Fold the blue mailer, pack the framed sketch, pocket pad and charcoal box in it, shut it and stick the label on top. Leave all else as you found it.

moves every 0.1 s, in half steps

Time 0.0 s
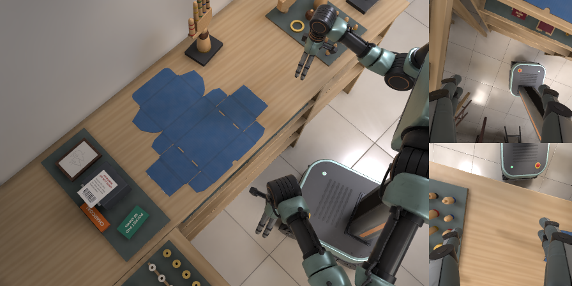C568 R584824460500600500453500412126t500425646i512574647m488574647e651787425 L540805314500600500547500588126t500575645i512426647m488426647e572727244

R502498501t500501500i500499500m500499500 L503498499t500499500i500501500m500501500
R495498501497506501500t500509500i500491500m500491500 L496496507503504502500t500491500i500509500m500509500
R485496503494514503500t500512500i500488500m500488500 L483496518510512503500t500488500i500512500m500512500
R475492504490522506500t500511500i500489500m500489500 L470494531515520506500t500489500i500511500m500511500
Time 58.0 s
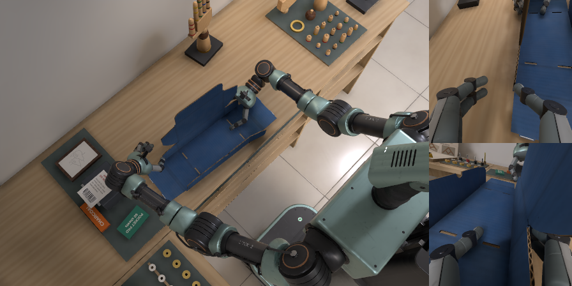C568 R506845408436541435424478561058t500462646i512538647m488538646e597803390 L443837372533575557574517435044t500531645i512471647m488470647e490791294

hold
Rt500489500 L505502503
Ri500497500 L530500513500508493500
L554500518500514484500
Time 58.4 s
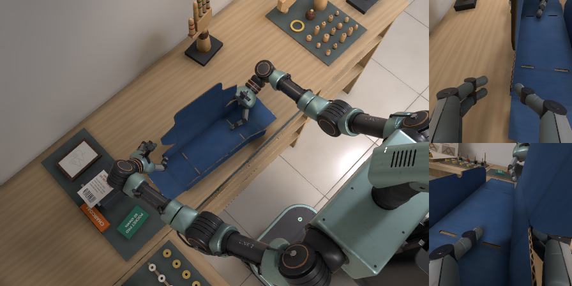C568 R506845408436541435424478561059t500462645i512538646m488538646e596803390 L446838372536574557573515434044t500531645i512471647m488470647e491791295

L563502500505512480500
L565506480510506478500t500499500i500501500m500501500
L565506488517498480500t500496499i500503499m500504499
L565502508520492482500t500496500i500503500m500504500
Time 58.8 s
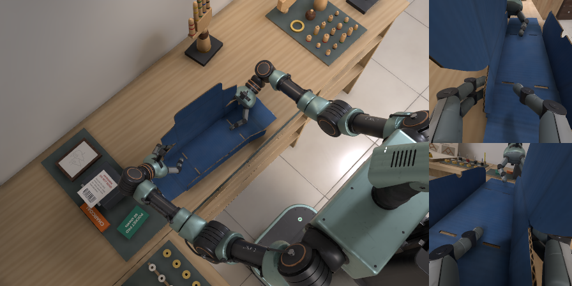C568 R506845408436541435424478561058t500462645i512538646m488538646e597803390 L462838371549562562573510432041t500529645i512471646m488472646e496799290

L548500521517490487500t500498500m500502500
L534502525513492489500t500496499i500505499m500504499
Ri500501500 L522504522510494492500t500493498i500508498m500508498
Ri500502500 L515504518507494492500t500496499i500506499m500507499
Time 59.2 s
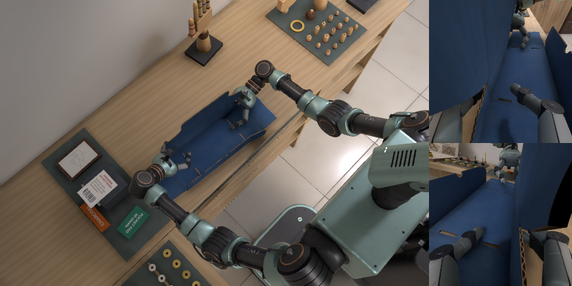C568 R506845408436541435424477561057t500463645i512536646m488538646e596803390 L468838376548552570578511438034t500524644i512473646m488471646e502805287

L510504511506496494500t500495499i500506499m500508499
Ri500502500 L508506510505496496500t500501500i500503500m500505499
L508506510503496495500t500498499i500504499m500507498
Rt500488502 L508506510503496495500t500501500i500502500m500504499
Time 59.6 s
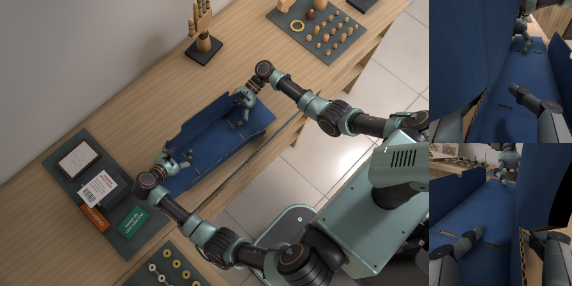C568 R506845408436541435424477561058t500463645i512538646m488538646e597803390 L469838378548548573580510441031t500522643i512476646m488473646e503806286

L507504509t500498500i500504499m500506499
Rt500487502 L505504508504498498500t500501501i500501500m500504500
L505506508505496496500t500498500i500503499m500506499
L503506506503496495500t500498499i500503499m500506499
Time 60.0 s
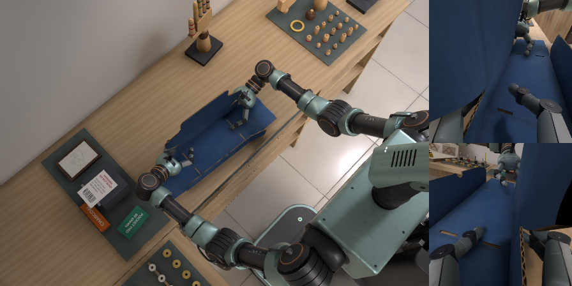C568 R506845408436541435424477561058t500463645i512538646m488538646e596803390 L470839379547545576582510444029t500521644i512477645m488474646e504807286

Lt500494498i500507499m500510498
Li500507499
Lt500496499
Lt500500501i500503500m500506499
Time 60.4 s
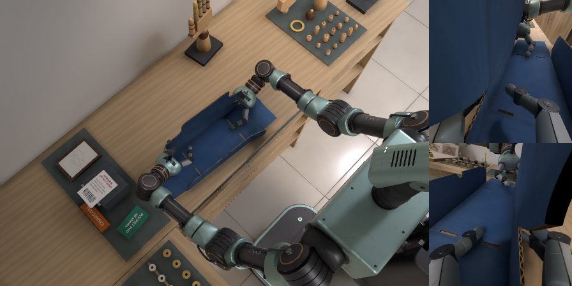C568 R506845408436541435424477561058t500463645i512538646m488538646e596803390 L470839380547544577582510444021t500516642i512480645m488477646e505807286

L499502497500500500500t500499501i500504500m500508499
L496502491t500502501i500502500m500506499
L493502489t500498500i500505499m500508499
Rt500487500 L489502487499500497500t500501501i500502500m500505499
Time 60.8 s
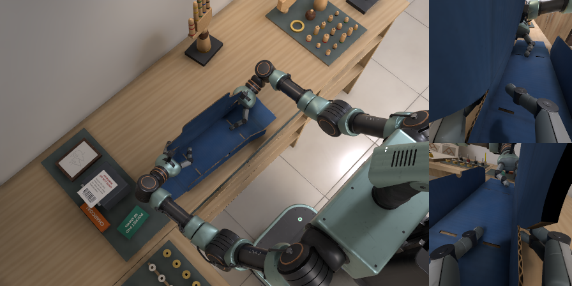C568 R506845408436541435424477561058t500462646i512538646m488538646e596803390 L469839378547543577582510444020t500516643i512481646m488478647e504807285

L486502485t500502501i500501500m500504499
L486502485t500508502i500495501m500499500
L486502485i500495501
Rt500487501 L484500484t500508502i500492501m500497500
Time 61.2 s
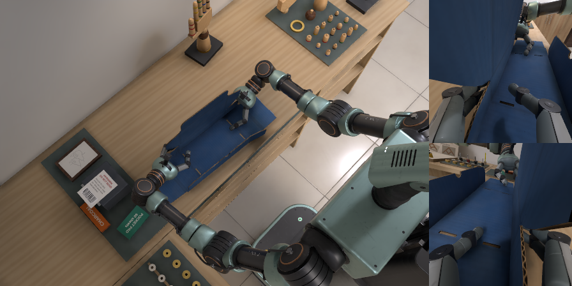C568 R506845408436541435424477561058t500462645i512538646m488538646e596803390 L467838375547543577583509444031t500523645i512476647m488474647e503807284

L482500483t500505501i500494500m500499499
L480502483t500505500i500494499m500498498
L478502482i500496499
L479498481500500500500t500505500i500495499m500498499
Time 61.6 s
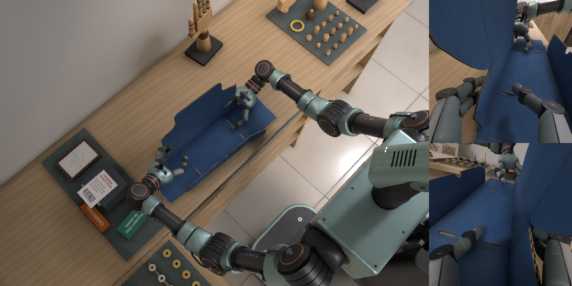C568 R506845408436541435424477561059t500462645i512539646m488538646e596803390 L463839372547543577583509444041t500528645i512469647m488470646e500805282

L477488480503500502500
L474476480508502507500t500505500i500497500m500497500
Ri500498500 L473458482512504514500t500504500i500499500m500497500
Ri500497500 L473438482517506519500t500504500m500496500
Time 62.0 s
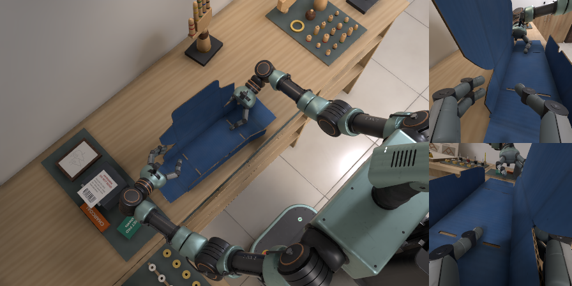C568 R506845408436541435424478561060t500462645i512540646m488538646e596803390 L458833368546541579581516444050t500533645i512466646m488467646e497803279

L479430485520508521500m500498500
Ri500496500 L479422488522510525500t500503500i500499500m500498500
L483422490524510526500
Ri500495500 L483420493525508524500
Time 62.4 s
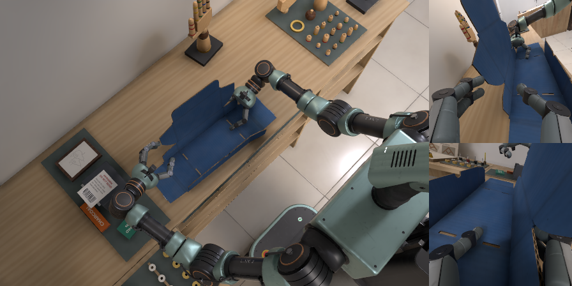C568 R506845408436541435424478561060t500462645i512540647m488538646e596803390 L453815364544535582571542444055t500536645i512465646m488465646e494801274

L485422494525508524500
Ri500495500 L487422495525508524500
Rt500488501i500494500 L486422496523508523500
L488428497522508522500
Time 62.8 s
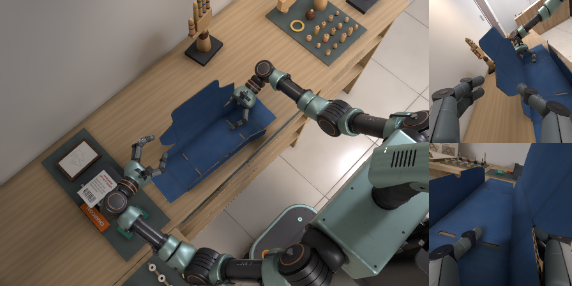C568 R506845408436541435424478561060t500462645i512540647m488538646e596803390 L450798363544528585558563449055t500537645i512465646m488464646e490798270

L494458499512504514500
Ri500494500
L501500503
Ri500493500
Rt500489502
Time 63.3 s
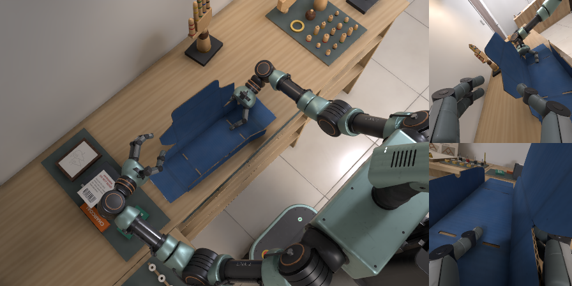C568 R505845408436541435424478561060t500461645i512539647m488538646e596803390 L450794363543527586555568451055t500537645i512465646m488464646e489796270

hold
Ri500493499
L501500503
Rt500489501
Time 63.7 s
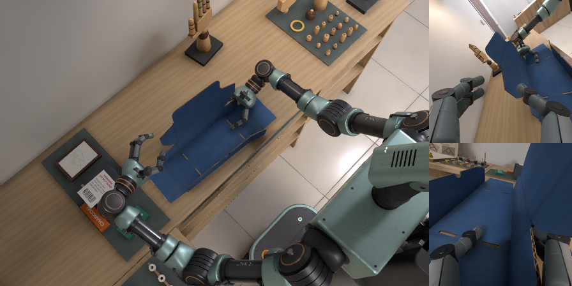C568 R506845408436541435424478561059t500462646i512539647m488538646e596803390 L450794363543527586555568451055t500537645i512465646m488464646e489796270

Ri500493499
Rt500490500
Lt500499500i500501500m500500501
L503522495494502506500t500495500i500505500m500505500
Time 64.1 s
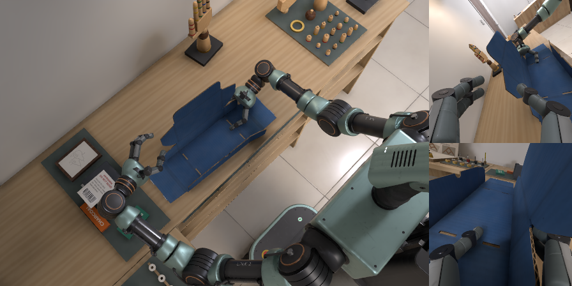C568 R506845408436541435424478561059t500462645i512538647m488538646e596802390 L450794363543527586555568451055t500537645i512465646m488464646e489796270

L508556482485502514500m500505500
L511578474480500518500t500496500m500505500
L510582471479500520500t500497500m500502500
L511584469478500522500t500493498i500505499m500505499
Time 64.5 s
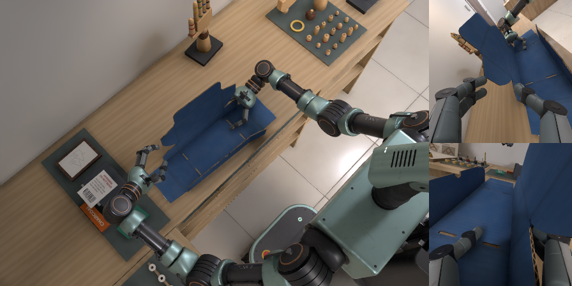C568 R505845408436541435424478561059t500462645i512538647m488538646e596803390 L451809357540543581546567442046t500532646i512469646m488469646e492800265

L512582472476502521500t500498500i500501500m500501500
L512584472476502521500t500501500
L511584474476500521500t500503501
Ri500494499 L494564499483500518500
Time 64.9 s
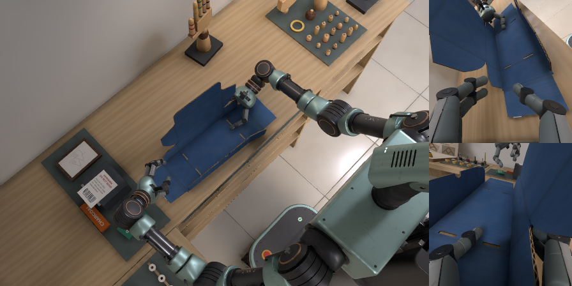C568 R505845408436541435424478561059t500462645i512538647m488538646e596803390 L453825351533559573537563432042t500530645i512471646m488471646e497804261

Rt500491501 L469536537
L451514567498500503500
L448510576499500502500
L455508580499502502500
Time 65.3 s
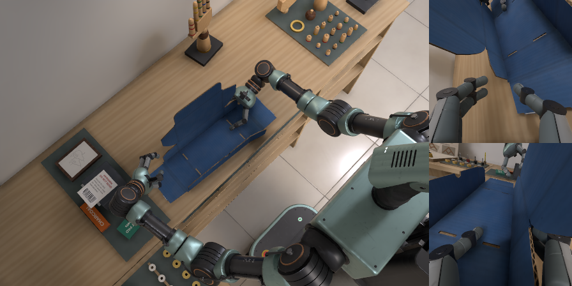C568 R505845408436541435424478561059t500462645i512538646m488538646e596803390 L445833362530565570533562429043t500531646i512471646m488470646e493800278

L466508582499504502500
L497506580498506499500
L536502572498508496500
L556502538496506486500
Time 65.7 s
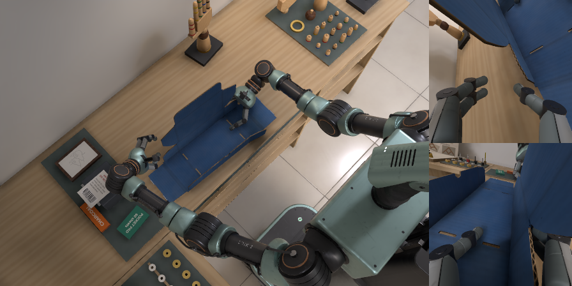C568 R505845408436541435424478561059t500462645i512538646m488538646e596803390 L444835378534565568530561426043t500531646i512471646m488470646e490791295

L558504500492502474500
L554508479490496466500
Rt500491502 L552508479490492462500t500499500
L546506492492488463500t500497500i500502500m500502500
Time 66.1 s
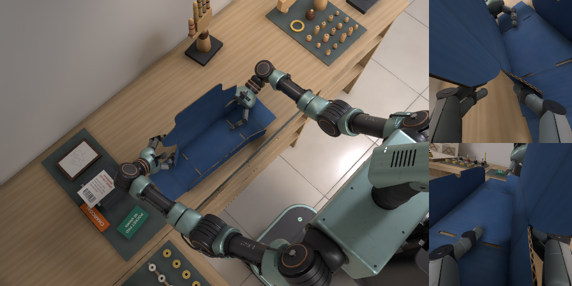C568 R506845408436541435424478561058t500462645i512537646m488538646e596803390 L456836376547560565544548424042t500530645i512471646m488470646e494795293

L541506506493486465500t500499500i500501500m500501500
L536508517492484467500t500499500
Rt500490501 L528510523494484471500t500495499i500504500m500504500
Ri500495500 L519510523495486476500t500492498i500506499m500506499
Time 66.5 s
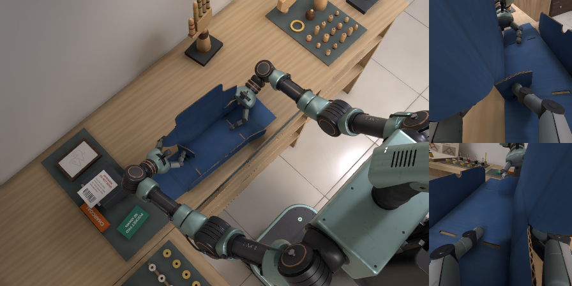C568 R506845408436541435424478561058t500462646i512537646m488538646e596803390 L464837379553551567562531428038t500527645i512472646m488472646e497798293

L513506517495490481500t500490497i500508498m500508498
L508504514496490486500t500498500i500502500m500502500
L506504510497492489500t500498500i500502500m500502500
L506504510496492491500t500499501
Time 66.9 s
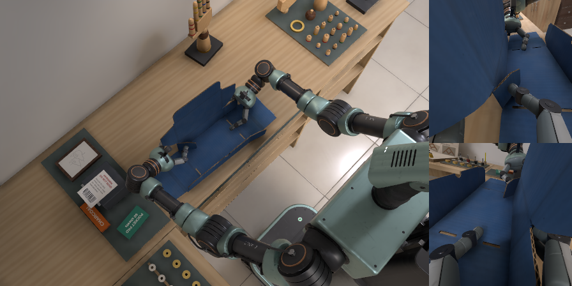C568 R506845408436541435424478561059t500462646i512539647m488538646e596803390 L466838381554547570570522432026t500521644i512477646m488477646e498799294

L506504510496492491500i500502500m500502500
L507504509498492492500t500498500i500502500m500502500
Ri500494499 L505504508497494494500t500498500i500502500m500502500
L503504506497494494500t500498500i500502500m500502500
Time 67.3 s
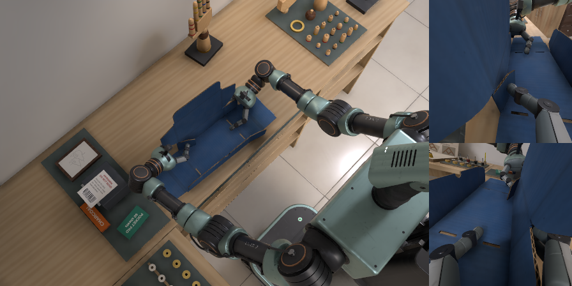C568 R506845408436541435424478561059t500462646i512539647m488538646e596803390 L467839383553546572574516435022t500519644i512480646m488479646e499800294

Rt500490500 L502504508497492494500t500498500i500502500m500502500
L503504506499494495500t500498500i500502500m500502500
Lt500498500i500502500m500502500
Lt500498500i500502500m500502500
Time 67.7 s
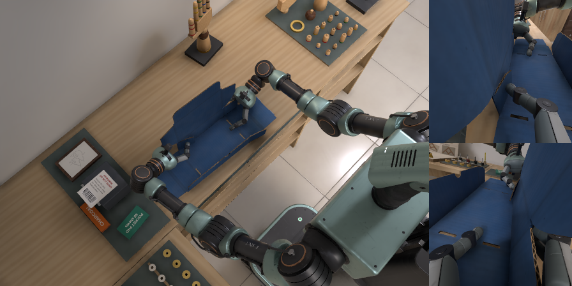C568 R505845408436541435424478561059t500462645i512538646m488538646e596803390 L467839384552544573577512438018t500517644i512482646m488482646e500801294

Ri500493499 Lt500498500i500502500m500502500
Lt500498500i500502500m500502500
Lt500498500i500502500m500502500
Lt500498500
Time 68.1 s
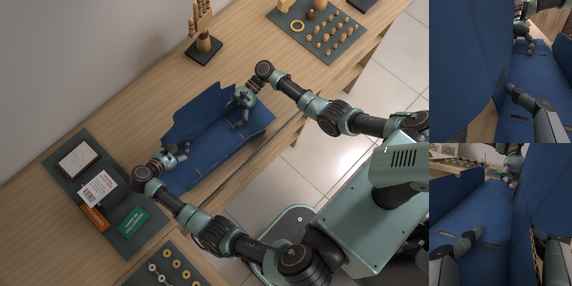C568 R505845408436541435424478561059t500462645i512538646m488538646e596803390 L468839384552544573577512438015t500515644i512484645m488484645e500801294

Lt500497500i500502500m500502500
Rt500491502
Ri500493500 Lt500497499i500502500m500502500
L498500499498498499500t500504501i500498501m500499501
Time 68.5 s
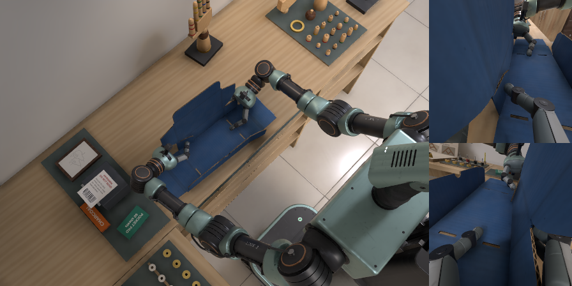C568 R506845408436541435424478561059t500462645i512538646m488538646e596803390 L468839384552544573577512438011t500514644i512486645m488486645e500801294

L493500496t500505501m500497501
L489500491498498499500t500508502i500495501m500495501
L487498490t500505501i500498500m500498500
L487498490t500507500i500495500m500495500
